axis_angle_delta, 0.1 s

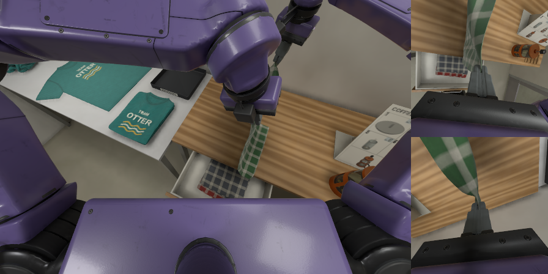R 575 -251 1236, 15 -8 -99, 62 78 3, 2. L 313 -123 1248, 14 -43 -89, -41 -85 34, 2. Base. Head 0 62. Camera 115 0 1522, 47 0 -88, 0 -100 0

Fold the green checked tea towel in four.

right position: 0.5 0.9 -0.6; rotation: 0.42 -0.80 0.44 0.2; gripper: 0.1
left position: 0.5 1.0 -0.6; rotation: 0.93 -0.01 0.36 0.2; gripper: 0.4
base: 0.0 0.0 0.0
